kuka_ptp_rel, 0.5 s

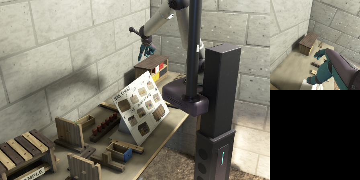R joints -89 22 -78 123 -25 29 107, 475 48 352, 30 15 -94, 44 -90 0, 75, tips 15 2 125, 24 92 125, 6 92 125, -10 40 66, -22 39 59. Torso joints 824. Base. Camera -918 1019 930, 76 -49 -43, -56 -83 -3

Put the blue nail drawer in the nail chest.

PTP_REL {A1 0.11, A2 -0.02, A3 0.04, A4 0.00, A5 0.01, A6 -0.05, A7 -0.06}
SET_base({forward -7.7, left -32.3, turn_left 11.32})
